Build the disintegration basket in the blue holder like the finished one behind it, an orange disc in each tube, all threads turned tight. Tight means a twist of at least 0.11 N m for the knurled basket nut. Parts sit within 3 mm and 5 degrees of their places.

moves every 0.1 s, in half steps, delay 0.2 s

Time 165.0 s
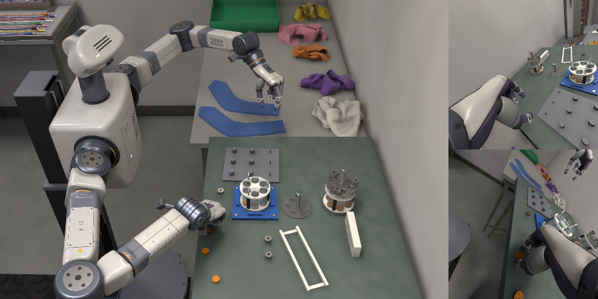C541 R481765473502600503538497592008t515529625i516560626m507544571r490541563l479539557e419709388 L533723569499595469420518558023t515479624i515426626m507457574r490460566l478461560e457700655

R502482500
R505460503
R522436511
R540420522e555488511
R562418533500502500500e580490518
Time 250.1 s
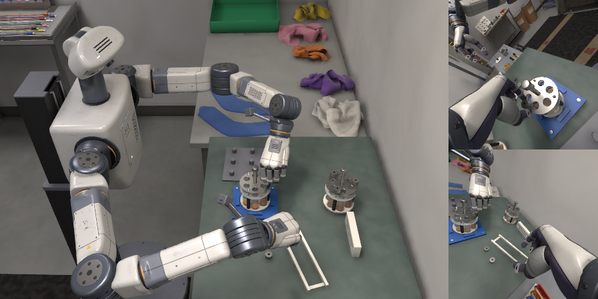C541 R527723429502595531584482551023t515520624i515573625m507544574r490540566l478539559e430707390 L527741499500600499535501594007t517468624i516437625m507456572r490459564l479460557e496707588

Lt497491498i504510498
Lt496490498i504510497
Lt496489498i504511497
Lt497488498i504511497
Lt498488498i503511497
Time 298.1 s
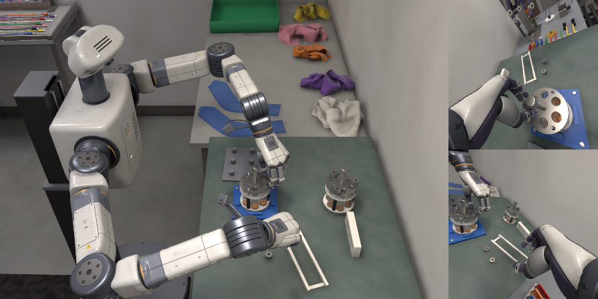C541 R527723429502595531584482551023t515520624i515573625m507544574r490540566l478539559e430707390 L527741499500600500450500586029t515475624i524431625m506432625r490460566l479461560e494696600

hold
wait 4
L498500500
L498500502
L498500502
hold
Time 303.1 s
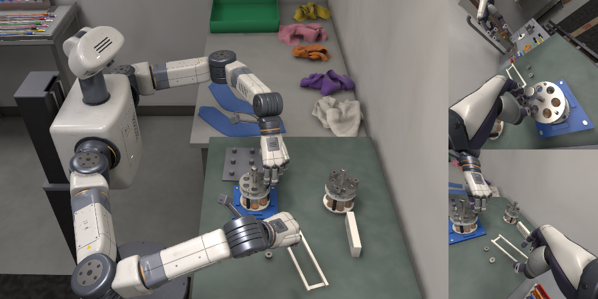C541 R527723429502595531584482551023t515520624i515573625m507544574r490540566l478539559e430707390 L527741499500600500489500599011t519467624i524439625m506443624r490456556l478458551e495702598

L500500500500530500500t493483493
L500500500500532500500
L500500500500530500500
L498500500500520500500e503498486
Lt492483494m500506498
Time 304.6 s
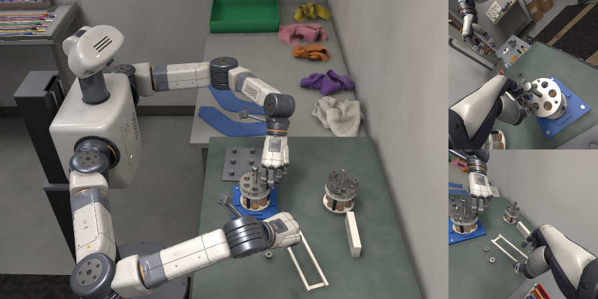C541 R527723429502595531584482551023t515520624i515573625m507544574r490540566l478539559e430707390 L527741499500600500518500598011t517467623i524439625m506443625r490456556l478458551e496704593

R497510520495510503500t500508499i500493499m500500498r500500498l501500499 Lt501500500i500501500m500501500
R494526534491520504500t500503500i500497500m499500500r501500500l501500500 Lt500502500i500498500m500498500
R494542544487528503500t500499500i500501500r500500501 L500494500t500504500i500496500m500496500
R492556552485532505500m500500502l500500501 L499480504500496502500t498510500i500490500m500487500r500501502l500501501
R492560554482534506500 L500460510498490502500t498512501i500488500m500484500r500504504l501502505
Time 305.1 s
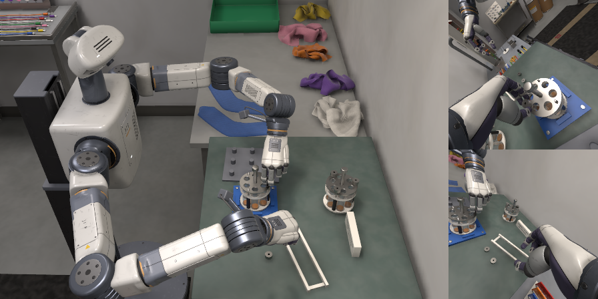C541 R527725432502596528588485546016t515525624i515568625m506544573r490540565l479539559e429707390 L528741499500600500518500598014t518469624i524438626m505442625r490456556l478458551e496704593

R493564550482534506500 L503448531495480503500t499507501i500493500m501488500r500501505l500501503
R496570546482534506500 L506446553493470505500t499503500m501496500r500501503l501501505
R497574538484536507500 L507452576490464506500r500499504l501501504
R498574528484536507500 L507460586490462508500e473486599
R499570520485532505500 L508470592490462508500r499500503l500501502e467490601
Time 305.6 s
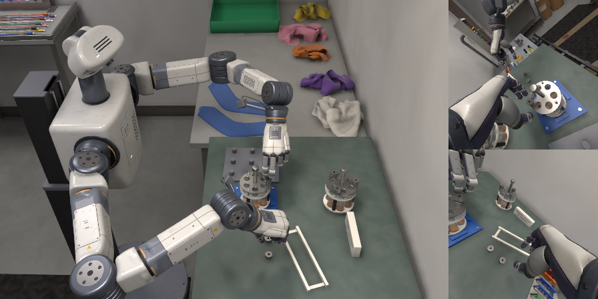C541 R525741444503599513598495521020t515522624i515571625m506544574r490540566l479539560e430708390 L528731504499600497506503600039t516479624i524427626m506426625r490459560l478460555e495701599

R500562510485526503500 L508476592490462508500l500500502e462490596
R501550504491518502500 L507482594490462506500r500500502l500500501e456498595
R500536502 L507484594490462506500r500500501
R500518500 L505484594490462506500r500501501
L507484596492462508500r500501501
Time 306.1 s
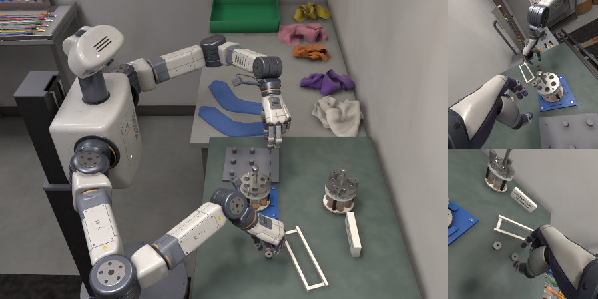C541 R524757448501600500600499497020t515522624i515571625m506544574r490540566l479539560e437712393 L530724526495599487473511596038t515479624i524427626m506427625r490459565l478461559e486699624

L507484596490462508500
L507486594490462506500
L507488594492462506500e438498564
L505492594492464506500e438496558
L507502588492466506500e439500552
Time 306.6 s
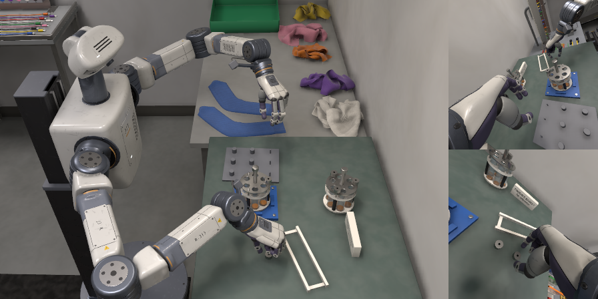C541 R524759448500600500600500496020t515522624i515571625m506544574r490540566l479539560e437713393 L531720549496597477443516580038t515479624i524427626m506427625r490460566l479461559e472700643

L506514573492470506500
L504520546495476505500
L501524523497486503500
L501516506498494500500
L500506500500498500500
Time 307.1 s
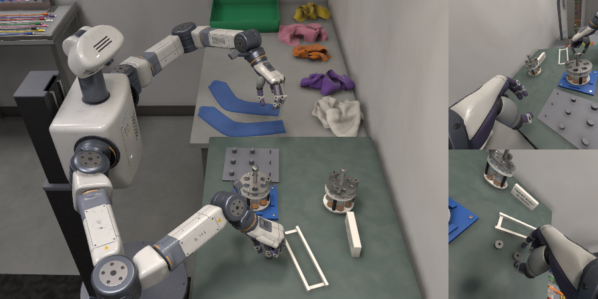C541 R524759448500600500600500496020t515522624i515571625m506544574r490540566l479539560e437713393 L533722569498595470422517560038t515479624i524427626m506427625r490460566l479461559e458701655

L500500500
hold
hold
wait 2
R500514500
R500526500
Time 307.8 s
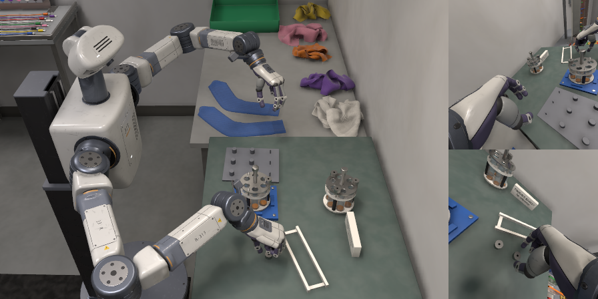C541 R524759448500600500600500496020t515522624i515571625m506544574r490540566l479539560e437713393 L533723569499595469421517558038t515479624i524427626m506427625r490460566l479461559e458701655

R498530500
R498520500
R498512500
hold
hold
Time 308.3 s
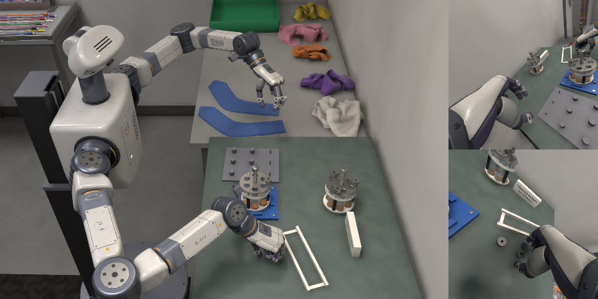C541 R524764448500600500600500496020t515522624i515571625m506544574r490540566l479539560e437714393 L533723569499595470421517558038t515479624i524427626m506427625r490460566l479461559e458701655

hold
Rt500505500i500496500
hold
Rt500505500i500496500
Rt500504500i500495500
Rt500504500
Rt500504500i500495500
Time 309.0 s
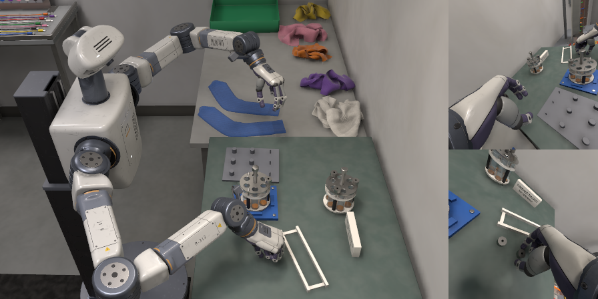C541 R524765448500600500600500496014t515527624i515567625m506544574r490540566l479539560e436715393 L533723569499595470421517558038t515479624i524427626m506427625r490460566l479461559e458701655

Rt500504500i500495500
Rt500501500i500499500
Rt500503499i500496499m500500499r500500499l500500499
Rt500507498i501493498m500500497r500500497l500500497
Rl501500497
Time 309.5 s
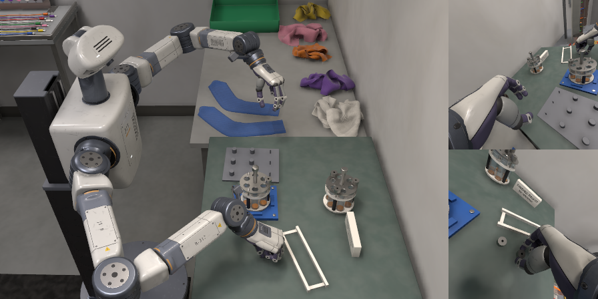C541 R524765448500600500600500496008t515530625i515563626m506544575r490540566l479539560e436715393 L533723569499595470421517558038t515479624i524427626m506427625r490460566l479461559e458701655

Rt501508498i501493498m500500497r500500497
Rm500500497r500500497l501501498
Rm500500497l500500498
Rm500500497r500500497l500500498
R500496500m500500497r500500497l500500498
R500480502e504488501
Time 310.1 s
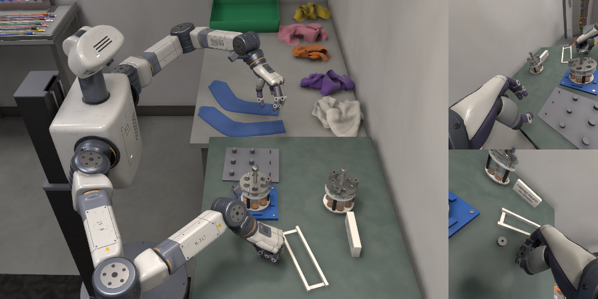C541 R524765448500600500600500496007t515531624i515562625m507544570r490540561l479540556e436715393 L533723569499595470421517558038t515479624i524427626m506427625r490460566l479461559e458701655

R498458508498502500500m500500497r500501498l500501498e510480502
R494436527
R486426550500502502500
R479426575500502502500r500502499l500501499
R476432589500504500500
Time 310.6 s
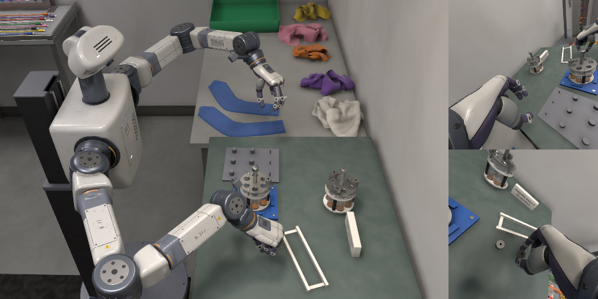C541 R524757450501600500600499495007t515531624i515562625m507544565r490541558l478541553e438712393 L533723569499595470421517558038t515479624i524427626m506427625r490460566l479461559e458701655

R473444599
R472448602500502500500
R470454604500502502500
R470456602e580474561 Le500502500
R476464587500502500500
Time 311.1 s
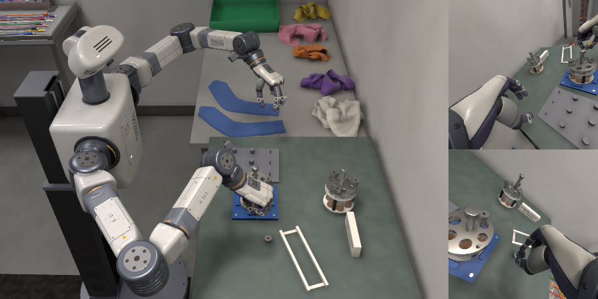C541 R518742471501600500600499493007t515531624i515562625m507544565r490542557l478541552e453709401 L533723569499595470421517558038t515479624i524427626m506427625r490460566l479461559e458701655

R482476568500502500500
R489498540
R496512518
R499514504
hold
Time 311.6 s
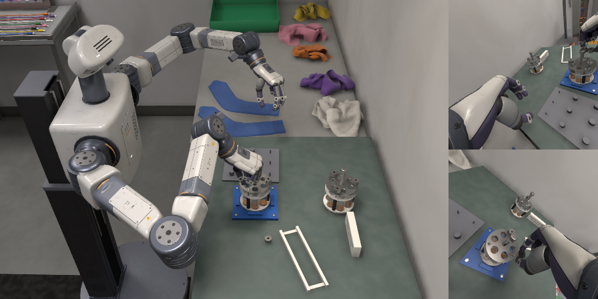C541 R512734491500600500600500491007t515531624i515562625m507544565r490542557l478541552e468704414 L533723569499595470421517558038t515479624i524427626m506427625r490460566l479461559e458702655

hold
hold
hold
hold
hold
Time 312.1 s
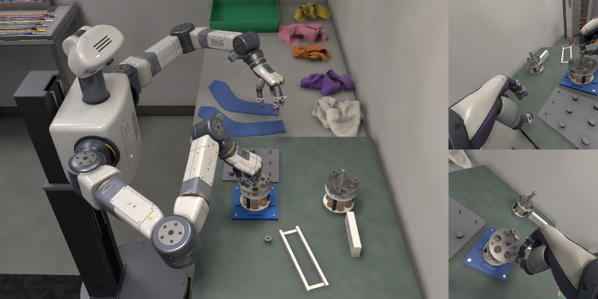C541 R512736491500600500600500491007t515531624i515562625m507544565r490542557l478541552e468705414 L533723569499595470421517558038t515479624i524427626m506427625r490460566l479461559e458702655

R500502500
R500508500
R500512502
R500512502
R500510502
R500510500
R500510500
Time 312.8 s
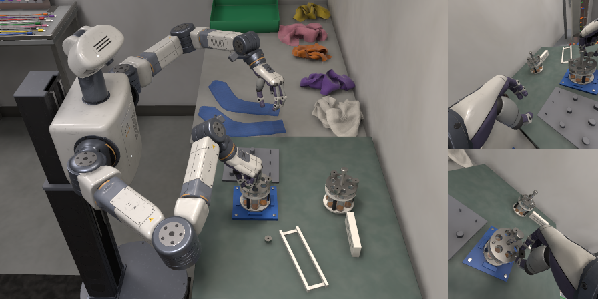C541 R512738492500600500600500491007t515531624i515562625m507544565r490542557l478541552e468706414 L533723569499595470421517558038t515479624i524427626m506427625r490460566l479461559e458702655

R500510500
R500510500
hold
R500500500t503507498
hold
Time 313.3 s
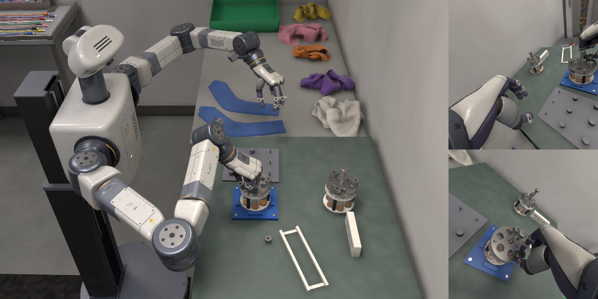C541 R512740492500600500600500491007t515531624i515562625m507544565r490542557l478541552e468708414 L533723569499595470421517558038t515479624i524427626m506427625r490460566l479461559e458702655

hold
R500500500
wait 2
R500500500500516500500
R500500500500530500500
R500500502500536500500e523486524
R500500500500536500500e523470526
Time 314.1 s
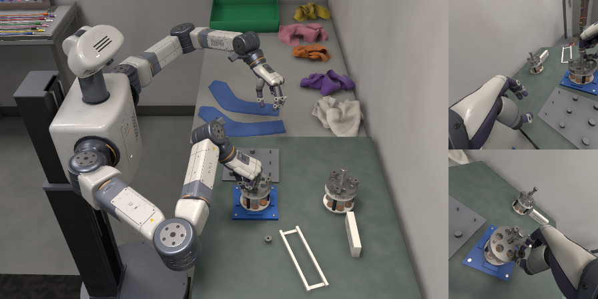C541 R512740492500600500599500485007t516531624i515562625m507544565r490542557l478541552e469708414 L533723569499595470421517558038t515479624i524427626m506427625r490460566l479461559e458702655

R500500500500536500500e519460525
R500500500500538500500t501507498e520458529
R500500502500538500500e520464529
R500500502500538500500e518462529
R500500500500536500500e516462530
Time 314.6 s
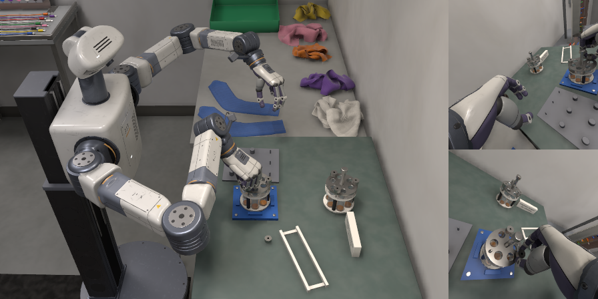C541 R512740492500600500588500452007t515531624i515562625m507544565r490542557l478541552e475699422 L533723569499595470421517558038t515479624i524427626m506427625r490460566l479461559e458702655

R500500500500536500500e514462530
R500500502500536500500e514464530
R500500502500538500500e513464532
R500500502500536502500e511464531
R500500500500534502500e508466528
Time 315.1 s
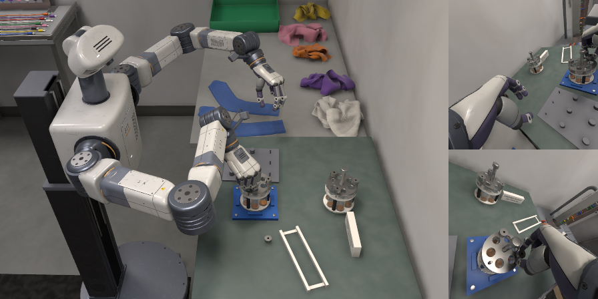C541 R512740492501600500571500429007t515531624i515562625m507544565r490542557l478541552e478692427 L533723569499595470421517558038t515479624i524427626m506427625r490460566l479461559e458702655

R500500500500522500500
R500500500500510500500
hold
hold
hold
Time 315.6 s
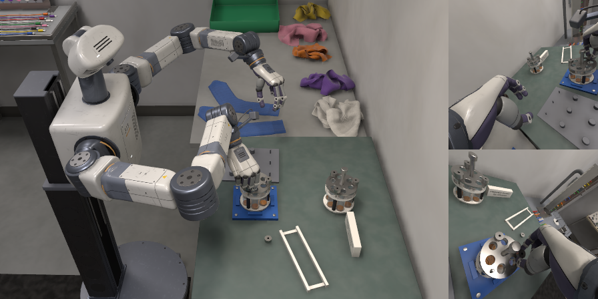C541 R512740492500600500555500417007t515532624i515562625m507544565r490542557l478541552e479686433 L533723569499595470421517558038t515479624i524427626m506427625r490460566l479461559e458702655

Rt500503499i500497499m500500501r500500501l500500501
Rt500496500i500504500m500500502r500499502l500500502
Rt499495500i502505500m500500503r500499503l500499502
Rt494497500i506503500m500500503l501499502
Rt489502500i511498500m500500503r500500502
Rt487506500i512494500l500500501
Rt491507500i508493500m500500502r500500502l500500501
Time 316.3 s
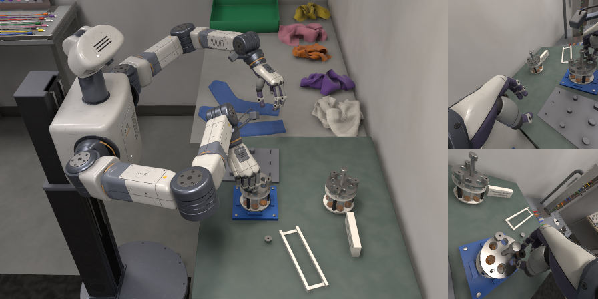C541 R512740492500600500556500417013t513527624i518566625m507544568r490541560l478541554e479686433 L533723569499595470421517558038t515479624i524427626m506427625r490460566l479461559e458702655

Rt498508500i501493500l500500501
Rt504509499i496492498
Rt508509499i495491498m500500501l500500501
Rt508505499i496494498r500500501
Ri497495498
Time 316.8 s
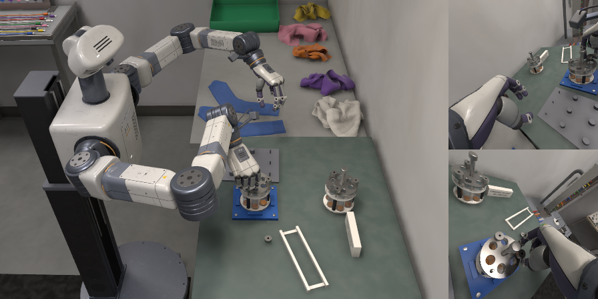C541 R512740492500600500556500417000t502537624i528557625m507544571r490541562l478540556e479686433 L533723569499595470421517558038t515479624i524427626m506427625r490460566l479461559e458702655

Rt508504499i496495498
Rt509504499i496496498
Rt510504499i495496498
Rt510505498i494495497m500500501
Rt510506498i494494498
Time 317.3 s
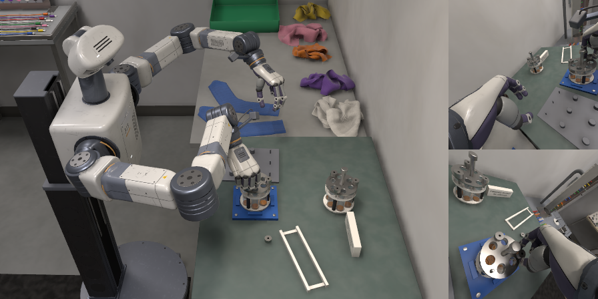C541 R512740492500600500556500417002t506534624i524559626m507544571r490541563l478540556e479686433 L533723569499595470421517558038t515479624i524427626m506427625r490460566l479461559e458702655

Rt510508498l501500501
hold
Rt504499500i499501500
Rt502496500i499504500
Rt501495499
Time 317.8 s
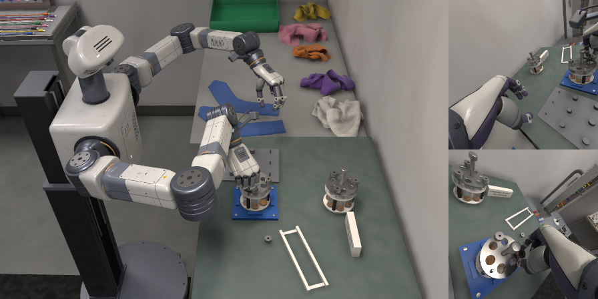C541 R512740492500600500556500417007t515532624i516562626m507544572r490541563l479540557e479686433 L533723569499595470421517558038t515479624i524427626m506427625r490460566l479461559e458702655

Rt496497499i502503499
Rt490500500i508500500
Rt486505500i513496500
Rt488507500i512494500
Rt494508500i505493499
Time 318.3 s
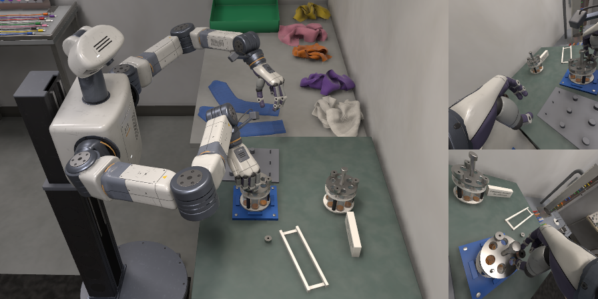C541 R512740492500600500556500417013t512527624i518566625m507544572r490541563l479540557e479686433 L533723569499595470421517558038t515479624i524427626m506427625r490460566l479461559e458702655

Rt502509500i498492499
Rt507509499i495490498
Rt508506500i495493499
Rt507505499
Rt507504499i496495498
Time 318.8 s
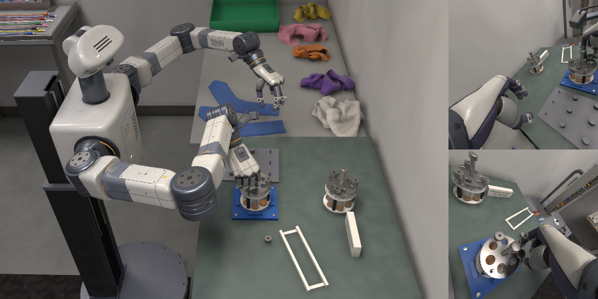C541 R512740492500600500556500417000t503537624i527557625m507544572r490541563l479540557e479686433 L533723569499595470421517558038t515479624i524427626m506427625r490460566l479461559e458702655

Rt508504498i496495497
Rt509504498i495495497
Rt511505498i495495497
Rt511506498i495494498
Rt510508498i496493498
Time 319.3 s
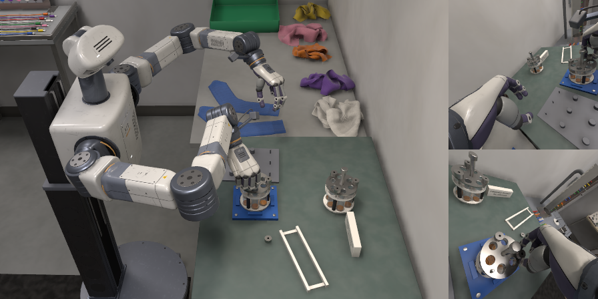C541 R512740492500600500556500417003t506534624i523559626m507544572r490541563l479540557e479686433 L533723569499595470421517558038t515479624i524427626m506427625r490460566l479461559e458702655

Rt508509498
Rt504500500i498500500
Rt503497500i499503500
Rt502496500i499504500
Rt499497499i501503499
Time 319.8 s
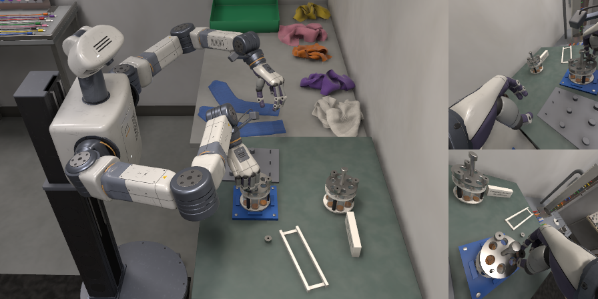C541 R512740492500600500556500417007t515531624i516562626m507544572r490541563l479540557e479686433 L533723569499595470421517558038t515479624i524427626m506427625r490460566l479461559e458702655

Rt492499500i506501500
Rt487503500i511497500
Rt486506500i512494500
Rt492507499i508493499
Rt499508500i501493499
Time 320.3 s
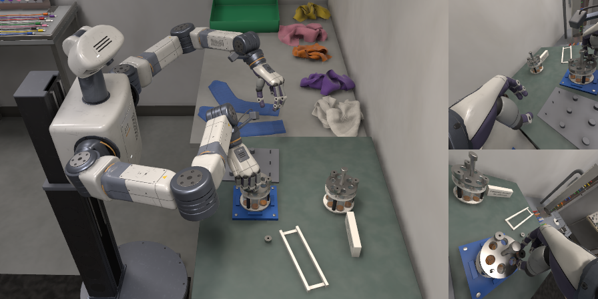C541 R512740492500600500556500417010t506529624i524564626m507544572r490541563l479540557e479686433 L533723569499595470421517558038t515479624i524427626m506427625r490460566l479461559e458702655

Rt505509499i496491498
Rt507509499i494491498
Rt507505500i496494499
Rt508504499i497495498
Rt508504499i496495498
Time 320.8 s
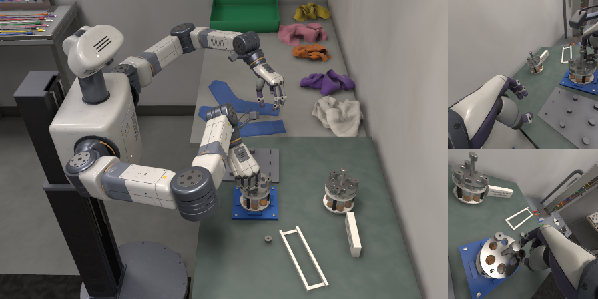C541 R512740492500600500555500417000t503537624i526557625m507544572r490541563l479540557e479686433 L533723569499595470421517558038t515479624i524427626m506427625r490460566l479461559e458702655

Rt509504498i495496497
Rt510505498i495495497
Rt511506498i495495497
Rt510507498i495494498
Rt509508498
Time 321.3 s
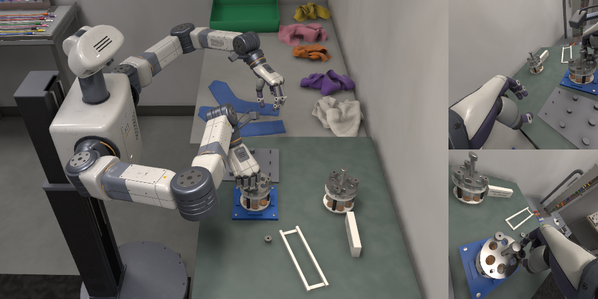C541 R512740492500600500556500417004t507533624i522560625m507544572r490541563l479540557e479686433 L533723569499595470421517558038t515479624i524427626m506427625r490460566l479461559e458702655

hold
Rt504499500i499501500
Rt503496500i499504500
Rt501495500
Rt495497500i504502500
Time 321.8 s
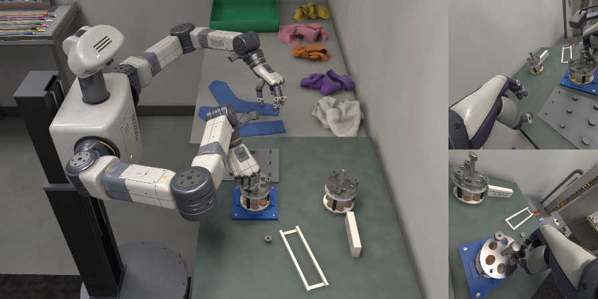C541 R512740492500600500556500417008t516531624i516563626m507544572r490541563l479540557e479686433 L533723569499595470421517558038t515479624i524427626m506427625r490460566l479461559e458702655

Rt488501500i509499500
Rt486505500i513495500
Rt489508500i510493500
Rt496508499i504493499
Rt503509499i497492498
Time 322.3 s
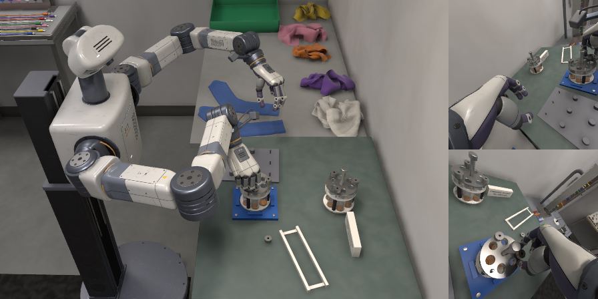C541 R512740492500600500556500417010t506529624i525564626m507544572r490541563l479540557e479686433 L533723569499595470421517558038t515479624i524427626m506427625r490460566l479461559e458702655

Rt507509499i495491498
Rt508505500i496494499
hold
Rt508504499i496495498
Rt508504498i495495497
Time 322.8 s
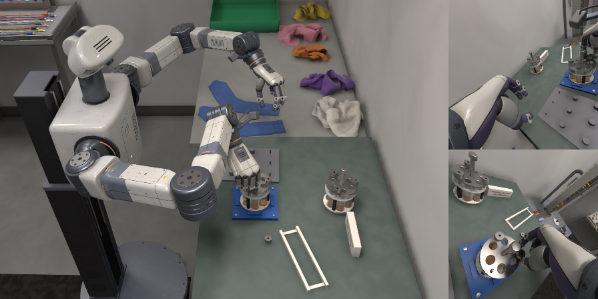C541 R512740492500600500555500417000t503536624i527557626m507544572r490541563l479540557e479686433 L533723569499595470421517558038t515479624i524427626m506427625r490460566l479461559e458702655

Rt509504498i494496497
Rt510505498i494495497
Rt511506498i495494498
Rt510508498i496493498
Rt508509498
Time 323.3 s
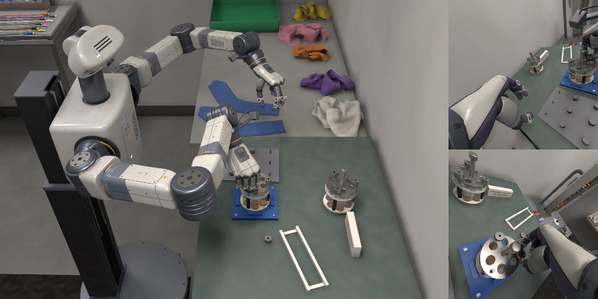C541 R512740492500600500556500417005t508533624i520560625m507544572r490541563l479540557e479686433 L533723569499595470421517558038t515479624i524427626m506427625r490460566l479461559e458702655

Rt504500500i498500500
Rt502497500i499503500
Rt501496500i499504500
Rt498497500i502503500
Rt492499500i508501500
